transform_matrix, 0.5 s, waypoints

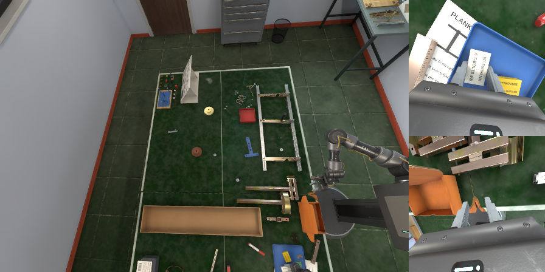R 420 -186 123, 21 23 -95, 3 -97 -23, 36. L 675 379 21, 37 7 -93, 20 -98 0, 42. Base. Camera 1119 -72 1584, 9 -37 -93, -99 0 -10
right matrix: 0.978 0.032 0.206 0.420 -0.017 -0.973 0.232 -0.186 0.207 -0.231 -0.951 0.123; gripper: 0.036
left matrix: 0.908 0.201 0.368 0.675 0.187 -0.980 0.072 0.379 0.375 0.003 -0.927 0.021; gripper: 0.042
base: 0.000 0.000 0.000

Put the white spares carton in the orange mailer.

right matrix: 0.978 0.032 0.206 0.420 -0.017 -0.973 0.232 -0.185 0.208 -0.231 -0.951 0.123
left matrix: 0.904 0.209 0.372 0.674 0.195 -0.978 0.075 0.379 0.380 0.005 -0.925 0.066; gripper: 0.039
